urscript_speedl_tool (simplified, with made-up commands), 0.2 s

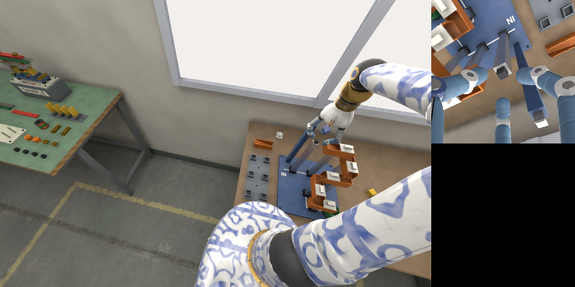R 388 509 385, 2 100 -1, -29 1 96, 38, tips 0 -28 146, 22 12 146, -24 13 146. Base. Camera 814, 0 82 57, 100 0 0

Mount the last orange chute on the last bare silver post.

speedl(in_tool([0.013, 0.029, -0.172, 0.00, 0.00, 0.00]), a=5)
rq_move(132)
set_thumb([0.000, -0.041, 0.000])
set_index([0.038, 0.023, 0.003])
set_middle([-0.037, 0.021, 0.000])
set_base([0.000, 0.000, 0.00])
